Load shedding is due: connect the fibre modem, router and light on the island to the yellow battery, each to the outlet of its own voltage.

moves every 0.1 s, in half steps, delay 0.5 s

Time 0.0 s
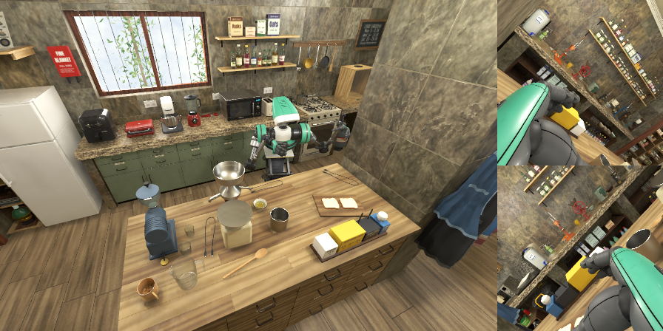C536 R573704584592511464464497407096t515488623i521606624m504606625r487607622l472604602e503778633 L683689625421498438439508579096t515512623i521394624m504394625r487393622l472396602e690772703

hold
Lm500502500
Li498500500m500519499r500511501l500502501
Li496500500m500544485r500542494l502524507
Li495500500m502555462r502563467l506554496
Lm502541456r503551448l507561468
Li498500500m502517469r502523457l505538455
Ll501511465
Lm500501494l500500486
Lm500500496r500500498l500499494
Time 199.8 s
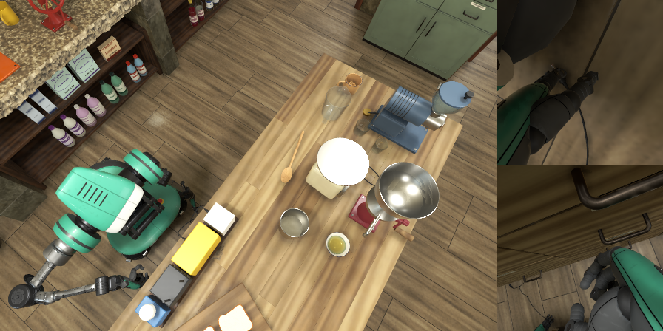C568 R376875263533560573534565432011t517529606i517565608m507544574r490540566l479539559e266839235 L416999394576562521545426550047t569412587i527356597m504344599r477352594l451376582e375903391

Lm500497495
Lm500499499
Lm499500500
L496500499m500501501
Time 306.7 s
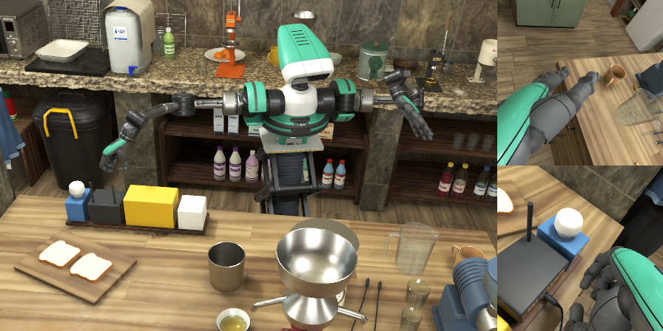C533 R385761647509597477403503478011t518529606i517565608m507544573r490541563l478540558e439737739 L655719664461558428409466522048t569413587i534356597m505343598r477352594l451377583e692732759

R557414473502466518500
R570428468500466518500
R580442464498466519500
R589460459498466519500
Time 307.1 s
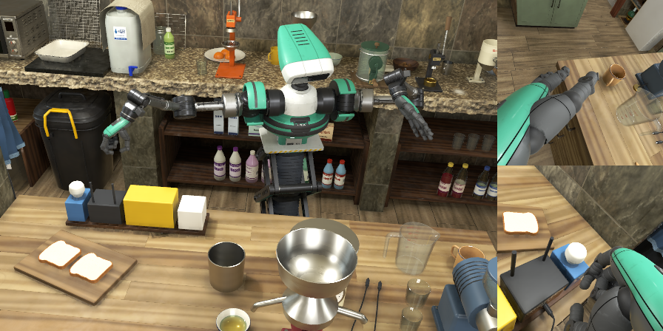C533 R390737645503598481413493451011t518529606i518565608m507544574r490540566l479540559e441738731 L655719663461558428409466522048t569413587i534356597m505343598r477352594l451377583e692732759

R595474458498466517500
R599486457496466517500
R600494455496466517500
R600498455496468517500
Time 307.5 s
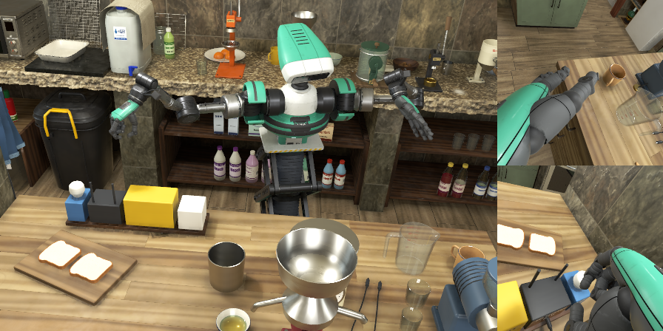C533 R402723640496598482427485433011t518529606i518565608m507544574r490540566l479539560e445736722 L655719664461558428409466522048t569413587i534356597m505343598r477352594l451377583e692732759

R600500455496468516500e510506481
R601500457498466515500e513504478
R602498456501466514500e522500466
R602498454503468512500
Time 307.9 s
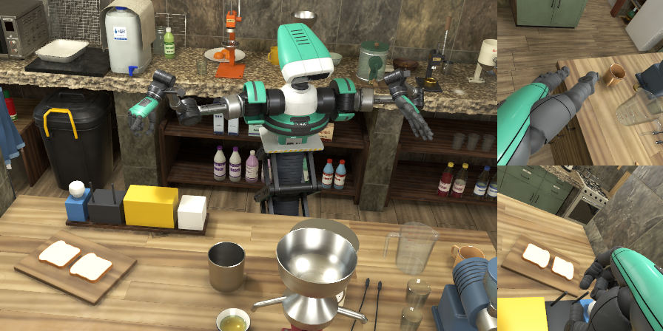C533 R421718630487597478449475418011t518529606i518565608m507544574r490540566l479539560e446737719 L655719664461558428409466522048t569413587i534356597m505343598r477352594l451377583e692732759

R602500454505468511500
R600502455507468511500
R597504458507470511500
R576506467506476509500
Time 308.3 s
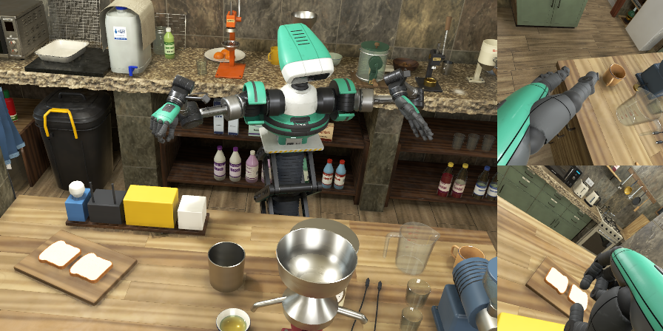C533 R445718619481594473476469408011t518529606i518565608m507544574r490540566l479539560e450738714 L655719664461558428409466523048t569413587i534356597m505343598r477352594l451377583e692732759

R551508479503484505500
R522506490500492502500
hold
hold
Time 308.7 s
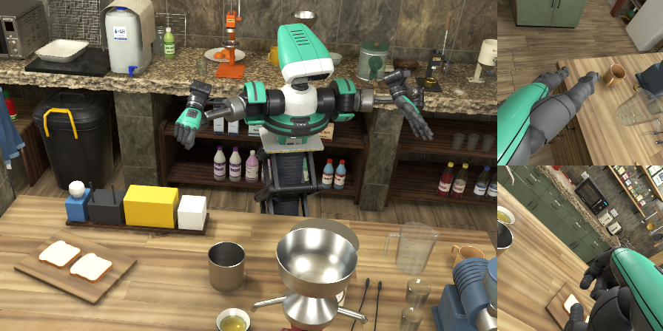C533 R466718609479594473500473404011t518529606i518565608m507544574r490540566l479539560e458737703 L655719663461558428409466522048t569413587i534356597m505343598r477352594l451377583e692732759

R500498500500500500500
hold
hold
B503503502
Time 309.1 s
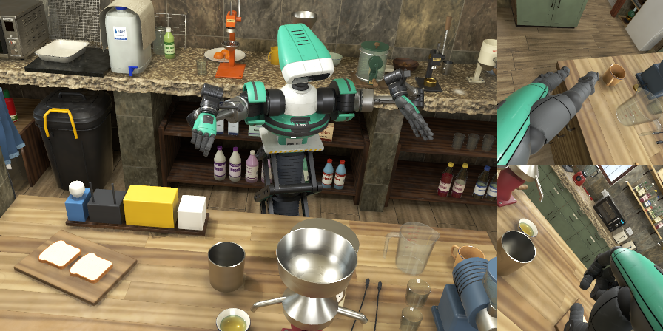C533 R472720606479594473508475404011t518529606i518565608m507544574r490540566l479539560e461737700 L655719663461558428409466523048t569413587i534356597m505343598r477352594l451377583e692732759

R499500502 B509507506
B515513511
B520518515
B526522519
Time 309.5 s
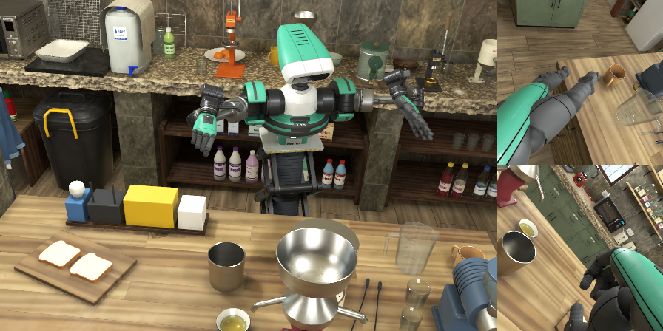C533 R472720606479594473508475404011t518529606i518565608m507544574r490540566l479539560e462737700 L655719663461558428409466523048t569413587i534356597m505343598r477352594l451377583e692732759

B531526522
B534530525
B537532527
B539534529
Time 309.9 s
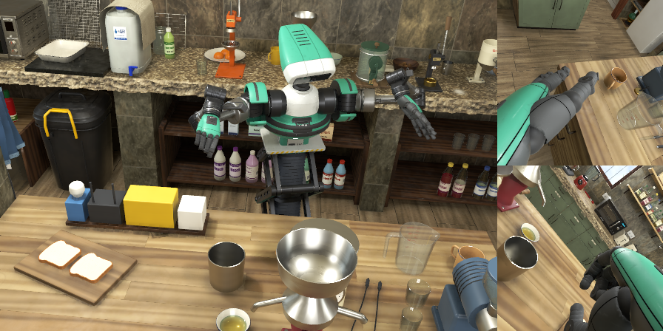C533 R482720599480594473511474404011t518529606i518565608m507544574r490540566l479539560e469737693 L664719662463558427408466520048t569413587i534356597m505343598r477352594l451377583e698732758

B540535529
B540535529
B539533528
B536532527
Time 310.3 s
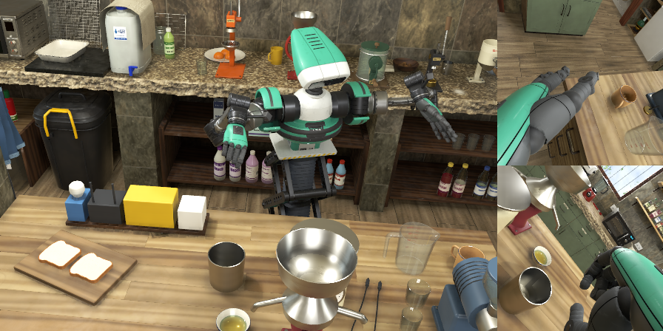C533 R505720584482594472517475405011t518529606i518565608m507544574r490540566l479539560e490737675 L683719658467558425407466514048t569413587i534356597m505343598r477352594l451377583e713732756

B533529524
B529525521
B524521518
B519516514
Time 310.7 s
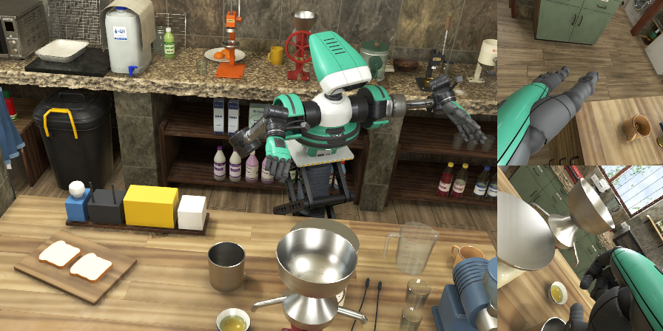C533 R540720566484594470525475407011t518529606i518565608m507544574r490540566l479539560e516737655 L710719654474558423406466506048t569413587i534356597m505343598r477352594l451377583e731732755

B513511509
B506505505
hold
hold
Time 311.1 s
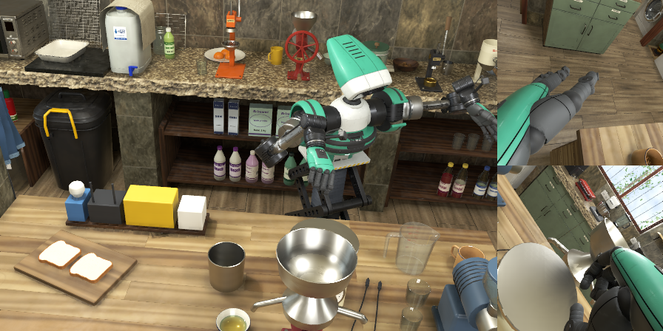C533 R568720553486594469531475408011t518529606i518565608m507544574r490540566l479539560e536737642 L732719653479558421406466500048t569413587i534356597m505343598r477352594l451377583e745732755

hold
hold
hold
hold
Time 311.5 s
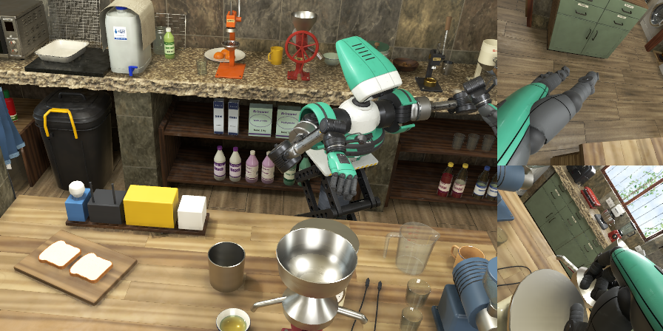C533 R578720550486594469533475409011t518529606i518565608m507544574r490540566l479539560e542737638 L739719654481558421406466498048t569413587i534356597m505343598r477352594l451377583e749732756

hold
R518506498500494502500
R542516494501486506500
R566536490500478510500
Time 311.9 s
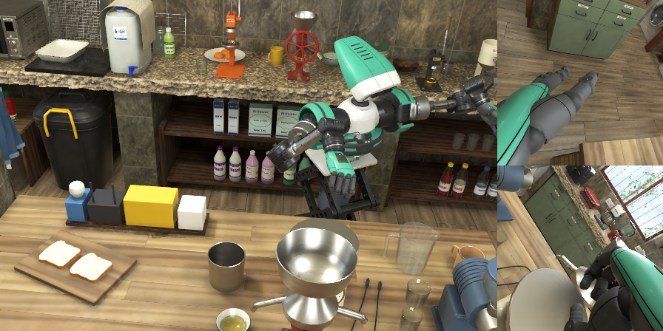C533 R577720550487594469533475409011t518529606i518565608m507544574r490540566l479539560e542737638 L739719654481558421406466498048t569413587i534356597m505343598r477352594l451377583e749732756

R575552488501474514500
R571570489502472516500
R562580491499470515500
R546590493499470515500
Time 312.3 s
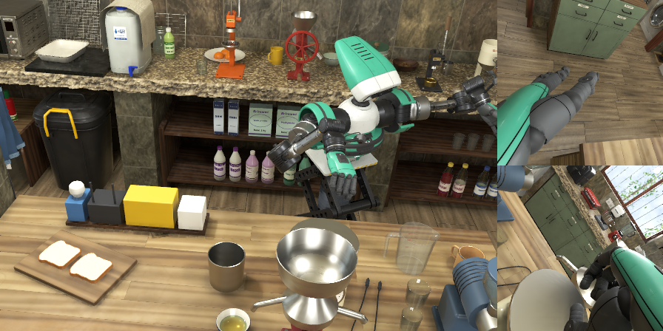C533 R581721549486594469538476411011t518529606i518565608m507544574r490540566l479539560e544737637 L738719654481558421406466498048t569413587i534356597m505343598r477352594l451377583e748732756

R533596494499470515500
R526600496497470513500
R522600497497470513500e481534513
R520600497497470513500
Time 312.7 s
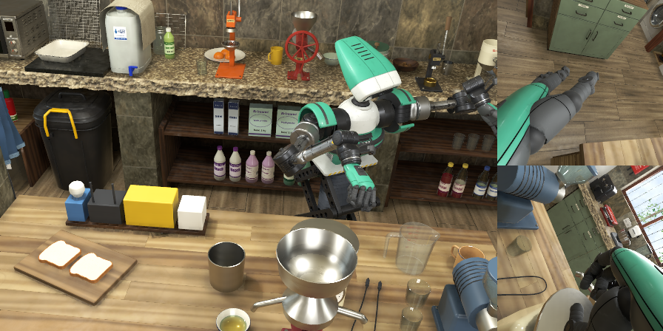C533 R595735547483593467557482420011t518529606i518565608m507544574r490540566l479539560e548742636 L739719654481558421406466498048t569413587i534356597m505343598r477352594l451377583e748732756

R520600497497470513500
R518602498495470514500
R517602496495472514500
R516602498495472512500
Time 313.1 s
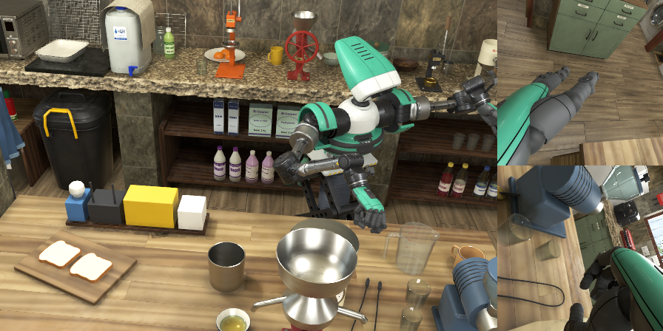C533 R601756545481590462575488435011t518529606i518565608m507544574r490540566l479539560e545751637 L739719654481558421406466498048t569413587i534356597m505343598r477352594l451377583e748732756

R514598499494472510500
R508576500496478507500
R504552501497484505500
R502524500499492502500
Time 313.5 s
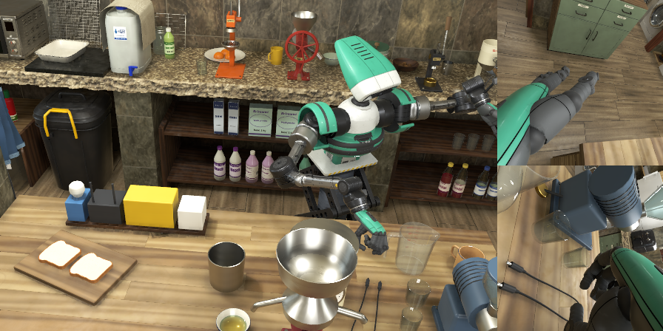C533 R605777544481587455588495453011t518529606i518565608m507544574r490540566l479539560e544757639 L739719654481558421406466498048t569413587i534356597m505343598r477352594l451377583e748732756

R500508500
hold
hold
R500508502
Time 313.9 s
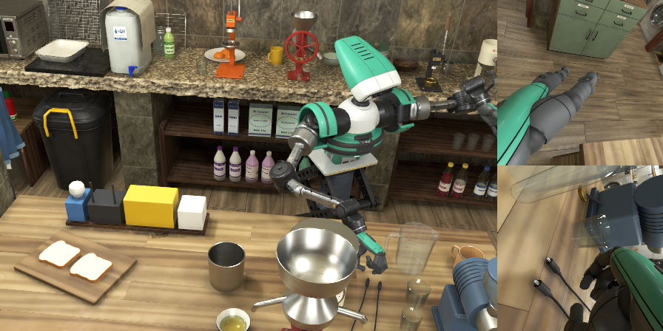C533 R607792544483585450594499467011t518529606i518565608m507544574r490540566l479539560e544763641 L738719654481558421406466498048t569413587i534356597m505343598r477352594l451377583e748732756

R500518502
R501528504500498500500
R501534504
R500532502
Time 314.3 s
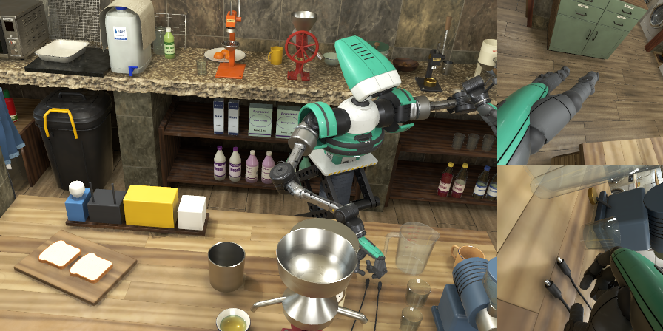C533 R608794544484585449595500469011t518529606i518565608m507544574r490540566l479539560e544763641 L739719654481558421406466498048t569413587i534356597m505343598r477352594l451377583e748732756

R502520500500498500500
R506512499
R510510498
R506510499
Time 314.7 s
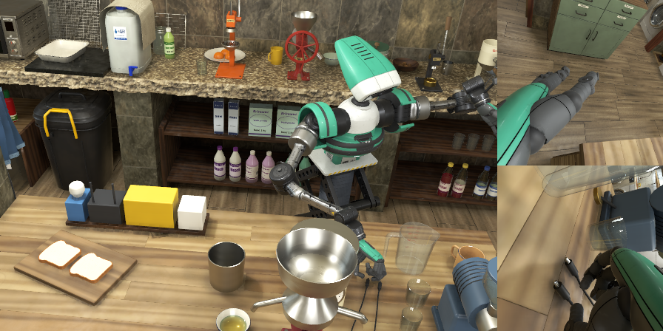C533 R608801545484585449595500470011t518529606i518565608m507544574r490540566l479539560e544765642 L738719654481558421406466498048t569413587i534356597m505343598r477352594l451377583e748732756

R498514500i500501500
R494516501
hold
Ri500502501
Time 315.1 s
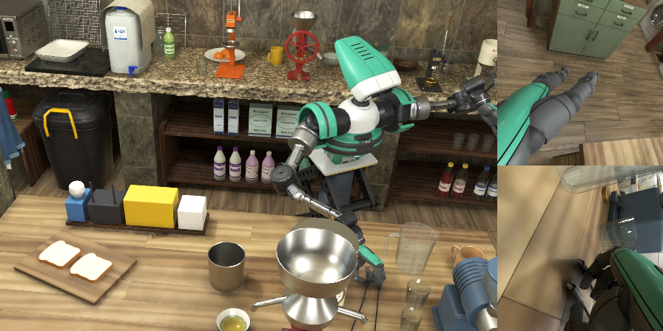C533 R609803544485585449596499470010t518529606i518564608m507544574r490540566l479539560e545766642 L738719654481558421406466498048t569413587i534356597m505343598r477352594l451377583e748732756

hold
R502504500t500500501
hold
hold
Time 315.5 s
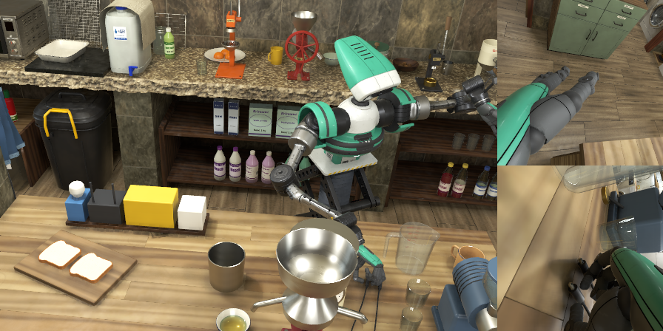C533 R608804545485585449596499470010t518529606i518564607m507544574r490540566l479539560e545767642 L738719654481558421406466498048t569413587i534356597m505343598r477352594l451377583e748732756

Ri499502501
Rt500502501i499499501
Rt500505501i500496501
hold
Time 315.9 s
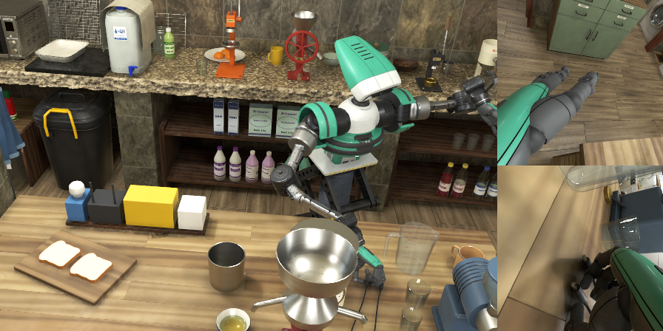C533 R609804545485585449596499470010t517529606i518564607m507544574r490540566l479539560e545767642 L738719654481558421406466498048t569413587i534356597m505343598r477352594l451377583e748732756

Ri501495500
Rt501502500i501495500
Ri501495500
Rt500502499i500495500
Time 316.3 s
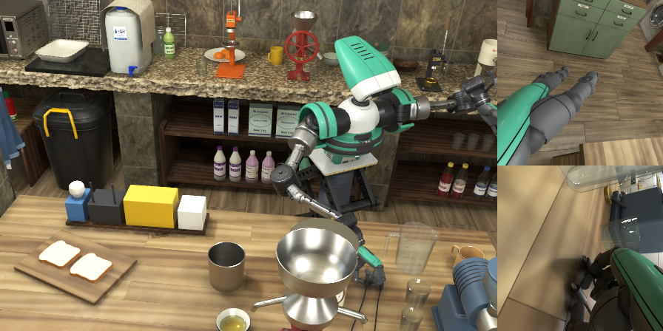C533 R609804545485585449596499471008t517531607i518564608m507544574r490540566l479539560e545767642 L739719654481558421406466498048t569413587i534356597m505343598r477352594l451377583e748732756

Rt501501498i500497498
Rt502509494i502491494m500500498r500500498l500500498
Rt503517489i504484489m500500497r500500497
Rt503519489i504483489m500500497l501500497
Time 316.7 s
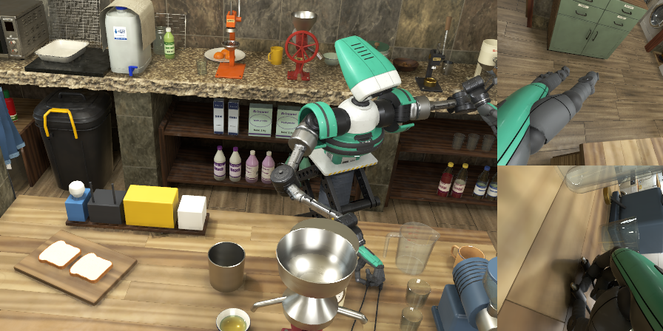C533 R609804544485585449596499471002t517535607i519558608m507544574r490540566l479539560e545767642 L739719654481558421406466498048t569413587i534356597m505343598r477352594l451377583e748732756

Rt503520488i504481488m500500497r500500497
Rm500500497r500500497l501501497
Rm500500497
Rm500500497r500500497l500500498
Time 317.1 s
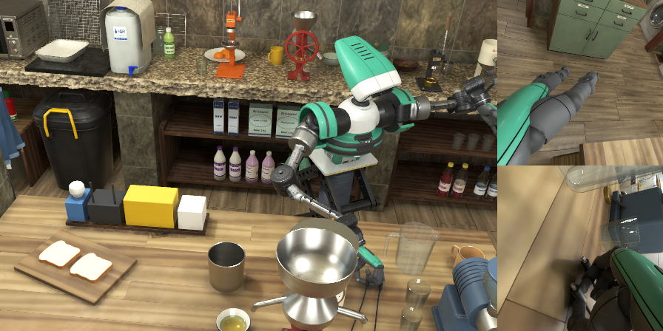C533 R609804544485585449596499470001t517535606i518558607m507544572r490540564l479539558e545767642 L739719654481558421406466498048t569413587i534356597m505343598r477352594l451377583e748732756

Rm500500497l500500498
R498502500m500500497r500501497l500500498
R498484500e495488495
R499458502m500501497l500501498
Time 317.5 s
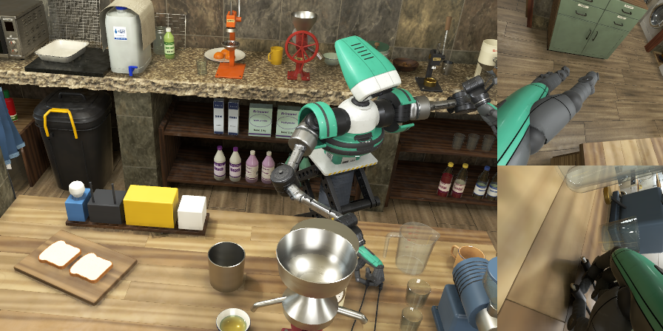C533 R609804544485585449596499470001t517535606i519557607m507544567r490540560l479540554e545767642 L739719654481558421406466498048t569413587i534356597m505343598r477352594l451377583e748732756

R503424503499500488500t502517490i503484490r500501498
R506400507496500474500t501513493i502488493m500501498
R507390511493500465500t500509495i501491495l500501499
R507388513495500462500t501510494i500491494r499501499
R507390513495500462500t502511494i499489493r499502499
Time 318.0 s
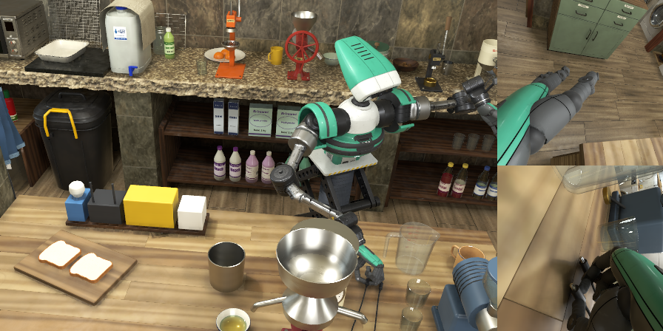C533 R609801545484585449596500470001t518535606i519557608m507544564r490541557l479540552e544765641 L738719654481558421406466498048t569413587i534356597m505343598r477352594l451377583e749732755

R509390512495498462500t503514492i502486491
R507390513493498463500t503516491i500485489r500501500e483484506
R507390513493498465500t503515492
R507390513492496467500t504513494i500487491
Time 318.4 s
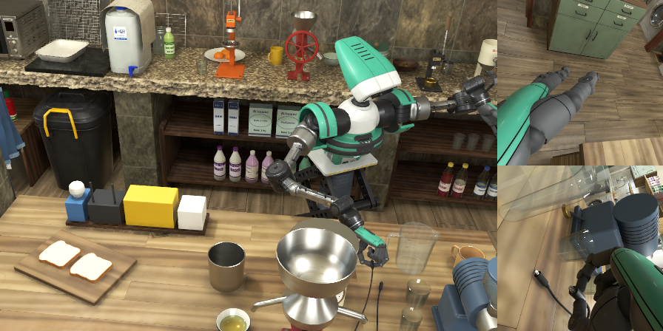C533 R611776547506584446592474471001t517535606i520557608m507545562r490542556l478542551e539761643 L738719654481558421406466498048t569413587i534356597m505343598r477352594l451377583e748732755

R507392513492496469500t504509496i501490493
R507390513490496469500t504508496i501491494
R505390513489494472500
R503390512486494475500
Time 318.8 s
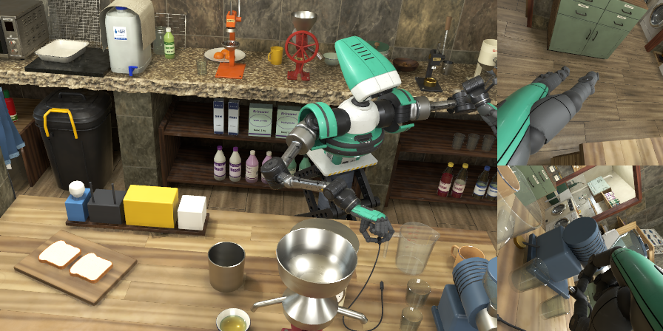C533 R614753549528576442583450474000t515536606i520557608m507545562r490543556l478542550e536758645 L738719654481558421406466498048t569413587i534356597m505343598r477352594l451377583e748732756

R503390512484494477500e514486488
R505392511483494480500e517482485
R503392512481494482500
R502392510479494482500
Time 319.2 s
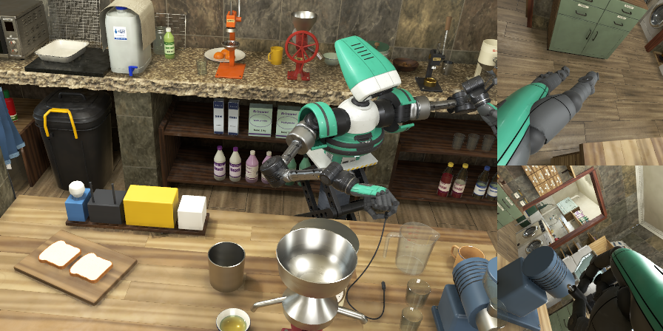C533 R616732551543566438572434480001t518535606i519557608m507545562r490543556l478542550e536757644 L739719654481558421406466498048t569413587i534356597m505343598r477352594l451377583e748732756

R504390509478494485500
R504392507478494487500
R502392508476494487500
R502390508475494490500
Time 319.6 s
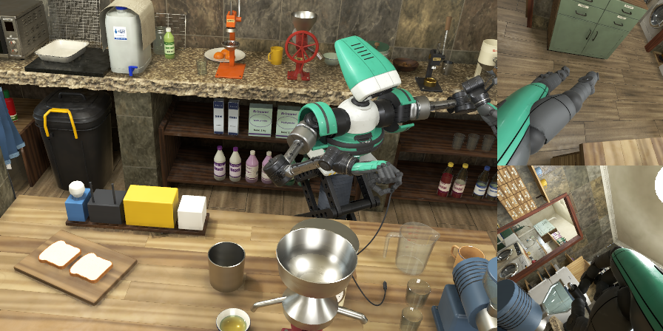C533 R617706553556548432561421494001t518535606i519557608m507545562r490543556l478542550e540754640 L738719654481558421406466498048t569413587i534356597m505343598r477352594l451377583e748732756

R502392508473496492500
R500394518473496492500e534450487
R502402533475496492500t501511494i502490494
R502424549480496493500t500509495i501492495
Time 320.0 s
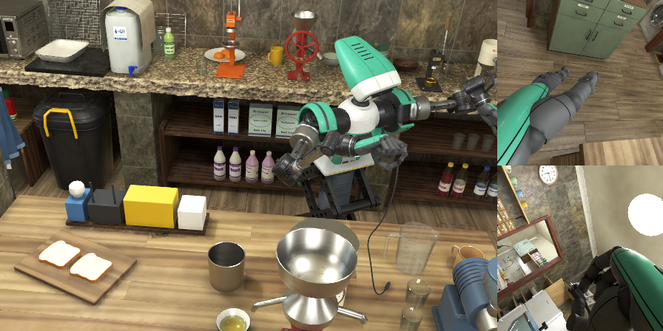C533 R618682554563531429554416510001t519535607i519557608m507545562r490543556l478542550e549748636 L738719654481558421406466498048t569413587i534356597m505343598r477352594l451377583e748732756

R503450561482496494500
R500474566484498494500
R502486567486498495500
R504492567489498497500t501510495i502491495
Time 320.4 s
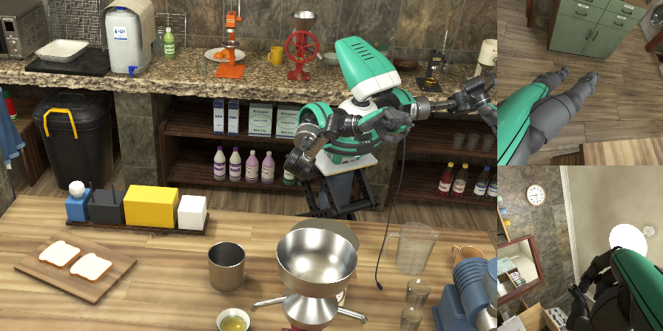C533 R619662558566517427549417525001t519535606i520556607m507545562r490543556l478542550e557738633 L739719654481558421406466498048t569413587i534356597m505343598r477352594l451377583e748732756

R504496567489498497500
R504500567489498497500t501509495i501492495e468522512
R504502567491498496500t501510495i500491494
R502504565493498498500t501512494i501489493
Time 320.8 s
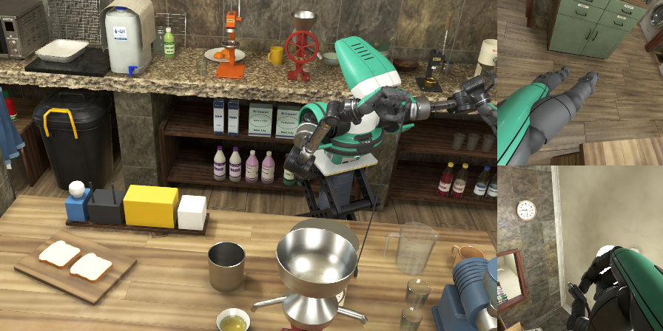C533 R620655571568506427546419536002t518534606i519557607m507545562r490543556l478542550e554741633 L738719654481558421406466498048t569413587i534356597m505343598r477352594l451377583e748732756

R502504565493496498500t501509495i502492495
R502506565493498498500t501511494i502490494
R502510565495498497500t501514493i502488493
R493524562497498497500t500511494i502490494
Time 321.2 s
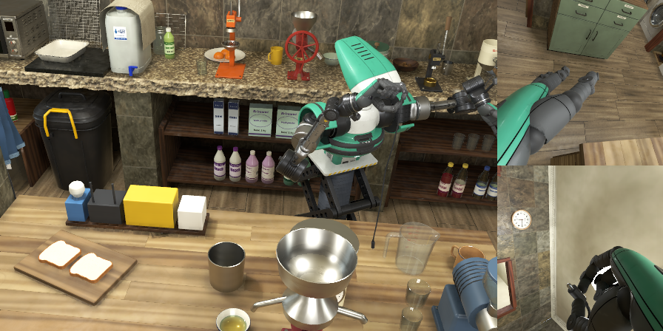C533 R621654587568498427543421543002t518535606i519556607m507545562r490543556l478542550e548745636 L739719654481558421406466498048t569413587i534356597m505343598r477352594l451377583e748732756

R479540555497498497500t501513493i502488493
R452550541500500498500t501515492i500486491
R430552524501500498500t502517490i503484489
R419546516503502497500t502519488i504483488
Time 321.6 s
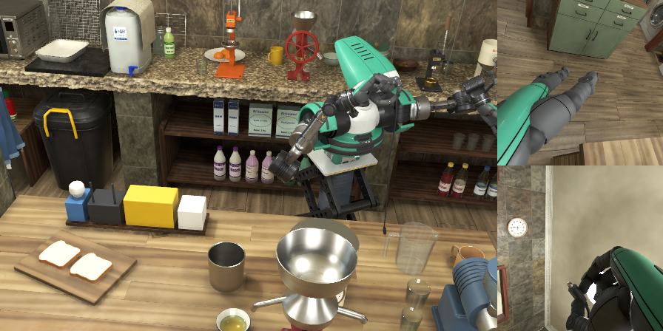C533 R622656599569494428541422546001t519535606i519556607m507545562r490543556l478542550e541749639 L739719654481558421406466498048t569413587i534356597m505343598r477352594l451377583e748732756

R420538511506502499500t502520487i504482487
R422534511510502500500i504482487
R422534509512502499500t501521487i504481487
R418536510514504499500
